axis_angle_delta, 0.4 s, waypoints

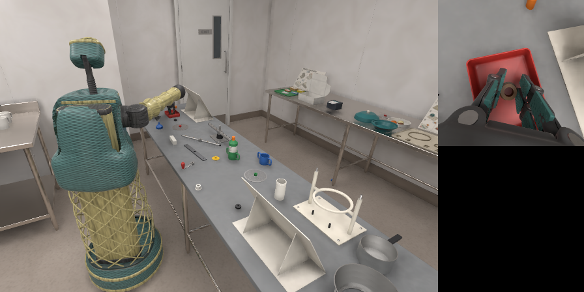R 1075 -378 36, 43 -6 -90, -16 -99 -1, 29. Base. Camera -1479 -529 930, 88 -12 -46, -13 -99 1

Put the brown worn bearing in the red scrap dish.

position: 0.0 0.0 -0.2; gripper: 4.4
base: 0.0 0.0 0.0
